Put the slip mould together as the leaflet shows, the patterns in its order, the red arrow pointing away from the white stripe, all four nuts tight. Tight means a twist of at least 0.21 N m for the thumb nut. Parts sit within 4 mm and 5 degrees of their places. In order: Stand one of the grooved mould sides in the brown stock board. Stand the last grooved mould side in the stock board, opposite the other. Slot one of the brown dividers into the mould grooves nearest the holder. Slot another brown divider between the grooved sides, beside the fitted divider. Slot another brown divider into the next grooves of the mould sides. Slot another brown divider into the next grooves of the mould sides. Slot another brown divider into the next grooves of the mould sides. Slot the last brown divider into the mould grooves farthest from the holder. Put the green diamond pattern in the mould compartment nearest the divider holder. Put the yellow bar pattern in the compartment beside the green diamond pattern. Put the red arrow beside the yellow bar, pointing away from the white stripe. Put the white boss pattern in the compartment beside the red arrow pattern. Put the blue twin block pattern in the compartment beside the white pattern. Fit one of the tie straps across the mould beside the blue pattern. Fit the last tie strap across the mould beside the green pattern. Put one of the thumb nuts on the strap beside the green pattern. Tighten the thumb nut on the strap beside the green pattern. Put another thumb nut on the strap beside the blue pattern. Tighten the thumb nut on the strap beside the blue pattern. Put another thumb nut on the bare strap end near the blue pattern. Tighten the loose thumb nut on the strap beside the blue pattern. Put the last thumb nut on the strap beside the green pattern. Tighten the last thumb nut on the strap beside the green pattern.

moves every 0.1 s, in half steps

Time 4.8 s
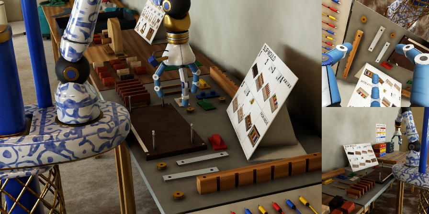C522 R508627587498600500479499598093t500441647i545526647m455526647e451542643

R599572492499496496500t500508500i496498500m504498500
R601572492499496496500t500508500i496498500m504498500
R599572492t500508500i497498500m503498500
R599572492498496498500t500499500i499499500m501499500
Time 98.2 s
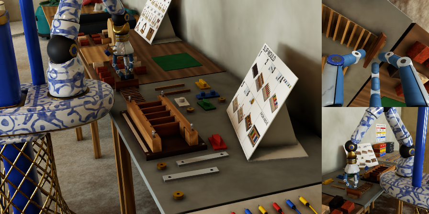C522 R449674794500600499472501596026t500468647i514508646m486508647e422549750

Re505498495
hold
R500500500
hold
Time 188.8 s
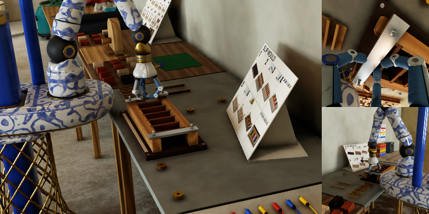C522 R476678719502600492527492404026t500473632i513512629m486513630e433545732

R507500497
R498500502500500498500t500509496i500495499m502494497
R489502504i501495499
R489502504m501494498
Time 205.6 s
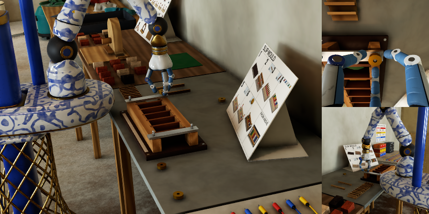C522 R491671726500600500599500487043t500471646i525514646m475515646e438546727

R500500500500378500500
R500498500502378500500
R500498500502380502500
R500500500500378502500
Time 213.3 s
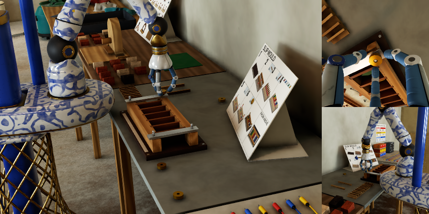C522 R490671727500600500579500438043t500471646i525514646m475515646e437547732

R500500500500386500500
R500500500500386500500
R500500498500386502500
R500500498502386502500
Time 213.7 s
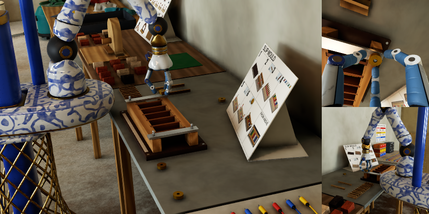C522 R491671726500600499599500517043t500471646i525514646m475515646e438546726

R500500500502386500500
R500500500502386500500
R500500500500386500500
R502500500500388500500
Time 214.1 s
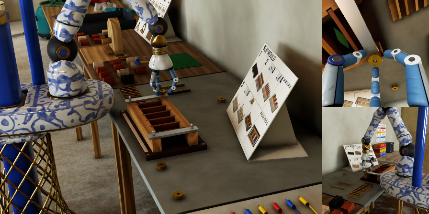C522 R491672726500600500553500585043t500471646i525514646m475515646e439546720

R500498500500386500500
R500498500500386502500e503500484
R500500500500386502500
R500500500500386500500
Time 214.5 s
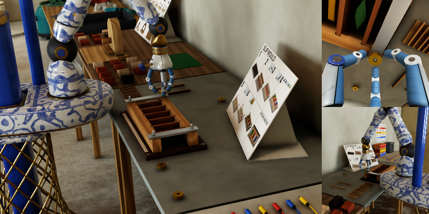C522 R491671726500600500473500596043t500471646i525514646m475515646e440546716

R500500498502386500500
R500500500502386500500
R500500500500386500500
R500500500500386500500
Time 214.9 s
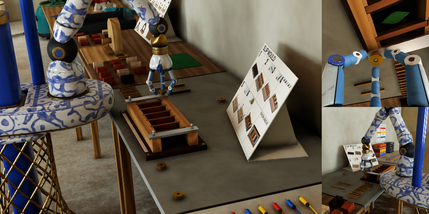C522 R491671726500600500411500545043t500471646i525514646m475515646e441546711

R498500500500394500500
R500500500500432500500
hold
hold
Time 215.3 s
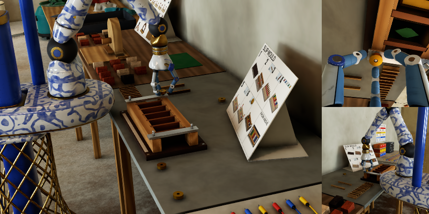C522 R491671726500600500400500506043t500471646i525514646m475515646e442547707

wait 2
Rt500502500i498499500m502499500
R498500500500502500500t500508500i493497500m507496500
R498500500500504500500t500506500i495497500m505497500
R500500500500506500500t500506498i492495497m508495497
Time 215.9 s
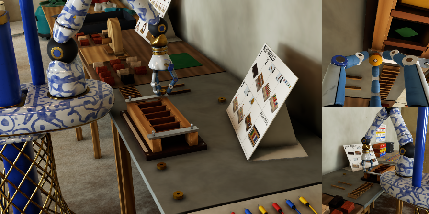C522 R491672726500600500400500507032t500477646i521512646m479512647e441547707

R500498500500510500500t500501500i499499500m501499500
R500498500500520500500t500503501i501501501m503498501
R500500500500556500500i502501501m498501501
R500500500500592500500t500501500i498499500m502499500
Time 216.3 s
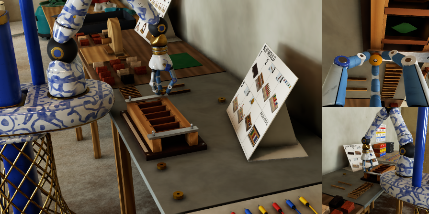C522 R491671726500600500404500528028t500479647i521512646m481511647e441546709

R500500500500610500500t500509496i487493495m512493494
R500500500500614500500t500517491i478487488m522487487
R500500500500614500500t500521488i475486484m524486484
R500498500500614500500t500519490i477488486m522487486
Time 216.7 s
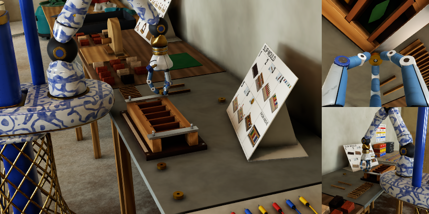C522 R491672726500600500454500589023t500480646i518509645m484510645e441546713

R500498500500614500500t500518491m521487487e493498531
R500498502498614500500
R500498502498614500500
R500498502500616500500
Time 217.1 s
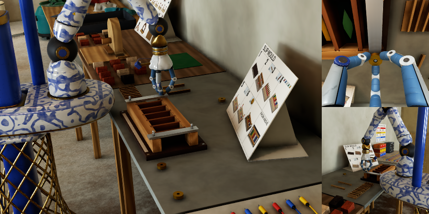C522 R491672726500600500535500594023t500480646i518508645m484510645e440546719

R500498502500616500500
R500498502500614500500i477491487m520486487
R500498502498614498500
R500498502498614498500
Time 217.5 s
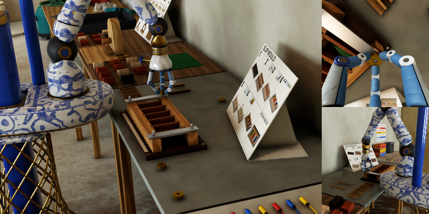C522 R490672726500600500589500546022t500481646i517508645m484510645e439546724

R500498502500614500500i479491488
R500498500500614500500t500517491
R500498500500614500500
R500498500500614500500i479492488
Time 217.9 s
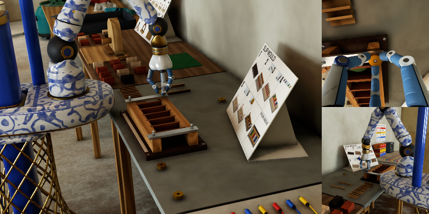C522 R490672726500600500590500456022t500481646i517509645m483510646e438547729

R500498500500614500500
R500498502498614498500
R500498502498614498500i479491488m521485486e492508537
R498498500500614500500
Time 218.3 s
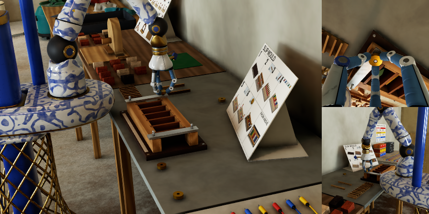C522 R491672726500600500527500404022t500481645i517509645m483510646e437548736

R498498500500614500500i478490487m522484485
R498498502500614500500
R498498502500614500500
R498498502500614500500
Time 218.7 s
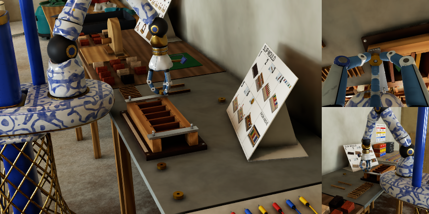C522 R491672726500600500447500415022t500481645i517509645m483510646e436551743

R498498502498614500500
R497498504498606500500
R497498504500568500500
R497498504500526500500
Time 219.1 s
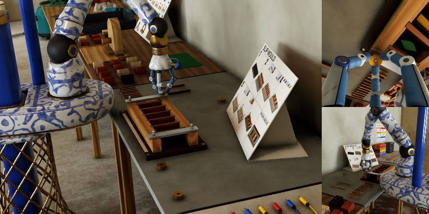C522 R491672726500600500405500470022t500481645i517508645m484510645e435554750

Ri476492486
hold
Rt500513494i482493491m516488490
Rt500504498i494498497m506496497
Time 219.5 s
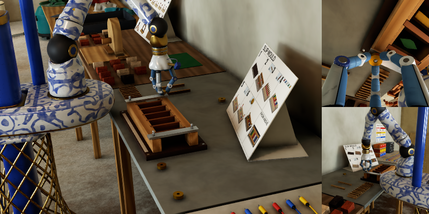C522 R491672726500600500404500472023t500481646i517509646m484510646e435554751

R497498504500494500500t500499500i501500500m499500500
R498498502500488500500t500499500m499500500
R498498502500474500500t500499500i501500500m498501500
R498500500500440500500t500498500i501501500m498501500
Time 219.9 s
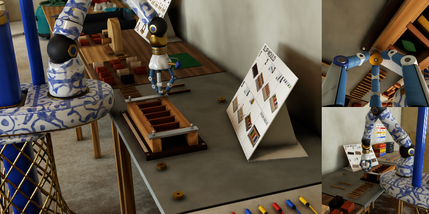C522 R490672727501600500407500464027t500478646i520510646m482510646e435553750

R500500498500406502500t500494500i504503500m494503500e505486470
R500500498502388502500t500494500i505504499m494503500
R500500498502386500500t500495500i504504500
R500498498500386500500m497502501
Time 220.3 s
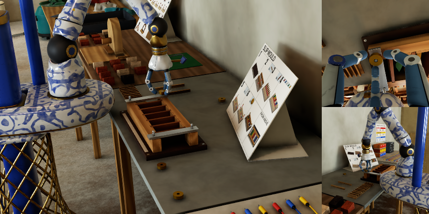C522 R490672726500600500466500406040t500472646i525514646m476514646e436550742

R500498500500386500500i501501501
R500500500500386500500t500499501
R500500498500386500500
R500500500500386502500
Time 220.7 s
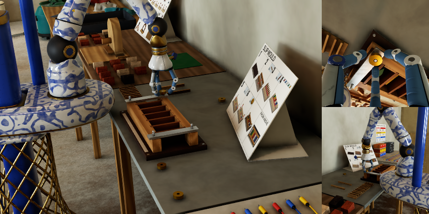C522 R490672726501600500537499407043t500471647i526515647m475515647e437548735

R502500500500386502500
R500500500502386502500
R500498500502386500500
R500498500502386500500
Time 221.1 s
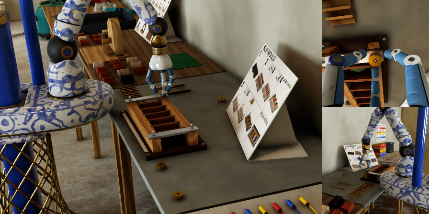C522 R491672726500600500597499476043t500471647i526515647m475515647e438547728

R500500500500388500500
R500500498500388500500
R500500500500386502500e505498483
R500500500500386502500
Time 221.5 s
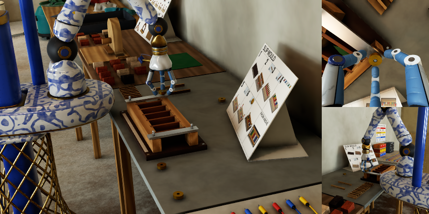C522 R491672726500600500583500556043t500471647i526515647m475515647e439546723

R500500500500386500500
R500500498502386500500
R500498500500386502500
R500500500500386502500
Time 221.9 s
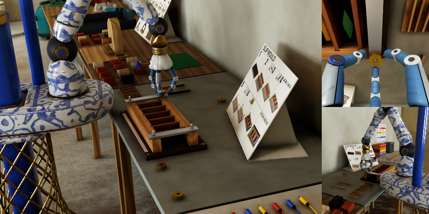C522 R491672726500600499515501599043t500471647i526515647m475515647e440546718

R500500500500386500500
R500500500502386500500
R500498500502386500500
R500500500500386500500
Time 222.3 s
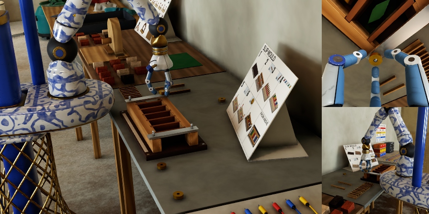C522 R491672726500600500436500577043t500471647i526515647m475515647e441546713

R500500500500386500500
R500500500500386500500e503502482
R500500500500394500500
R498500500500432500500
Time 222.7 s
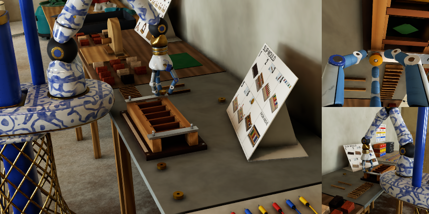C522 R491672726500600499401501510043t500471647i526515647m475515647e442547708

hold
hold
hold
Rt500506500i495497500m505497500
Rt500511500i490494500m509495500
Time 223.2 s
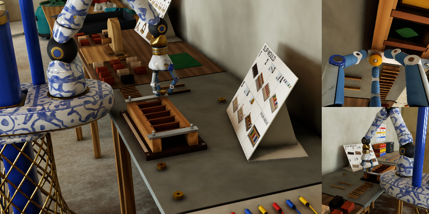C522 R491672726501600500400501506042t500471647i525515647m475514647e442547708

R500500500500504500500t500507498i492496497m508495497
R500500500500506500500t500502500i499499500m501499500
R500500500500510500500t500502499i498499499m502499499
R500498500500520500500t500511496i488493495m512493495
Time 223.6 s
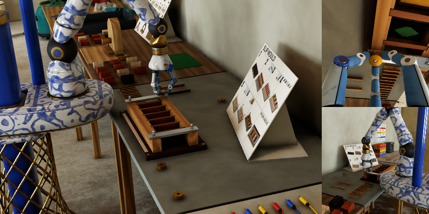C522 R491672726500600500401500510028t500479646i519511646m481511646e442547708

R500498500500556500500t500518492i478487488m522487488
R500500500500592500500i480489489
R500498500500610500500
R500498500500614500500t500517492i479489488m520487488
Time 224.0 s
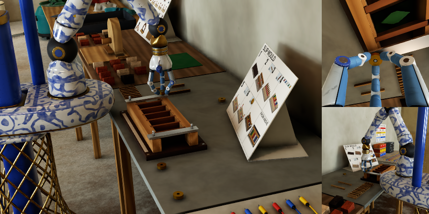C522 R491672726500600500422500562023t500481646i517509646m483510646e441546711

R500498500500616500500t500518491i478488487m521486487
R500498500500614500500
R500498500500614500500m520487488
R500498500498614500500t500517492i479489488
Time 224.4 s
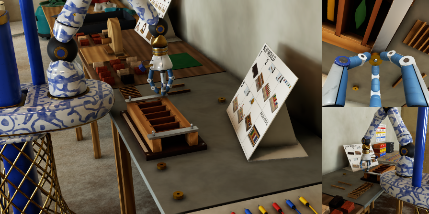C522 R491672726500600500494500600023t500481646i517509646m483510646e440546716

R500498500498614500500t500516492m519488489
R498498500500614500500i480490489
R498498502500614500500
R500498502500614500500m519488489
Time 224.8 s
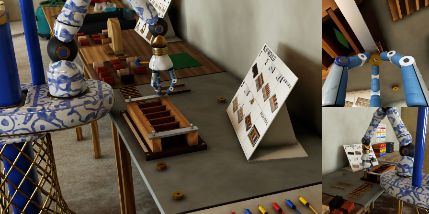C522 R491672726500600500570500571023t500481646i517510645m483510646e440546721

R500498502500614500500
R500498500500614498500e493502531
R500498502498614498500i482489490m519489489
R500498502498614500500
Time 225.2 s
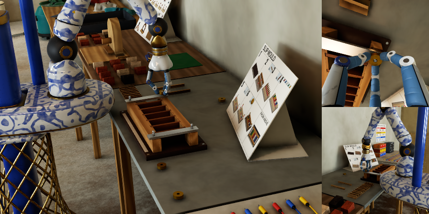C522 R491672726500600500600500496023t500481646i517510645m483510646e438546727

R500498502500614500500
R500498502500616500500
R500498502500616500500t500515493i482490490
R500498502500614500500
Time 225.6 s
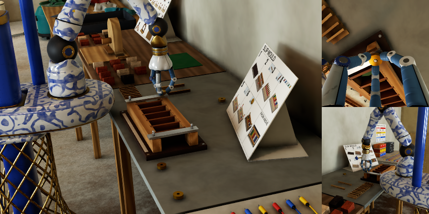C522 R490672726500600500564500423023t500481646i517510646m483510646e438548733

R500498500498614498500
R500498500498614498500
R500498500500614500500
R500498500500614500500t500514493m518489490
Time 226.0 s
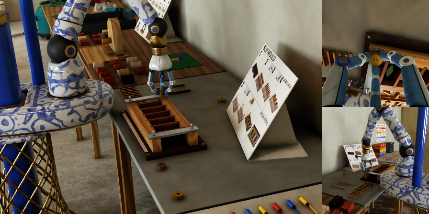C522 R490672726500600500486500401023t500481646i517510646m483510646e437549739

R500498500500614500500i482490490m517489490
R500498500500614500500e492518545
R500498500498614500500
R500498502498608500500
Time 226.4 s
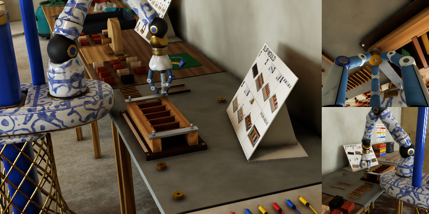C522 R490672726500600500417500444023t500481646i517510646m483510646e436553748

R500498500500568500500
R500498500500526500500
hold
hold
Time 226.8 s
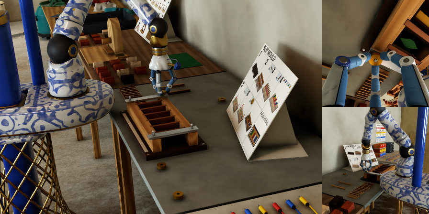C522 R490672726500600500404500472023t500481646i517510646m483510646e435555752

R500498500500498500500t500511495i486492493m513492493
R500498500500496500500t500504499i495497498m505497498
R500498500500490500500t500499500i501500500m499500500
R500498500500476500500t500499500i501500500m499500500
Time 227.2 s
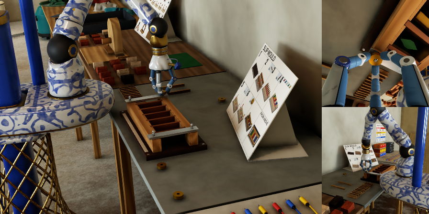C522 R490672726500600500405500468025t500480647i518510646m482510646e435555751

R498500500500440500500t500498500i501501500m499501500
R498500500500406500500t500498500i502501500m499501500
R500500500500388500500t500494500i505502500m495503500
R500500500500386500500t500492500i507503500m494503500
